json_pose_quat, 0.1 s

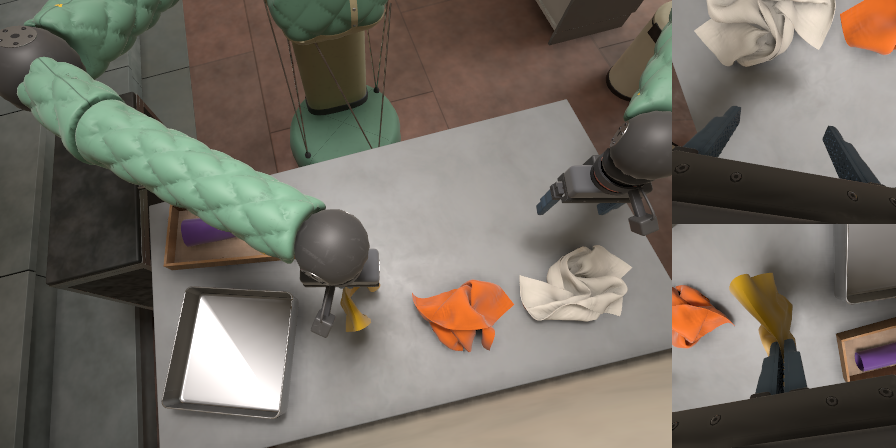R 894 -127 212, -1 0 -100, -22 -97 0, 3. L 848 308 167, 0 0 -100, -25 -97 0, 96. Base. Camera 1028 -109 830, -36 -2 -93, 21 97 -10
{"right": {"position": [0.894, -0.127, 0.212], "rotation": [0.001, -0.994, 0.112, 0.004], "gripper": 0.003}, "left": {"position": [0.848, 0.308, 0.167], "rotation": [0.000, 0.992, -0.126, 0.000], "gripper": 0.096}, "base": [0.000, 0.000, 0.000]}

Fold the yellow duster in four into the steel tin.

{"right": {"position": [0.913, -0.152, 0.212], "rotation": [-0.003, -0.991, 0.133, 0.000], "gripper": 0.005}, "left": {"position": [0.848, 0.308, 0.168]}}
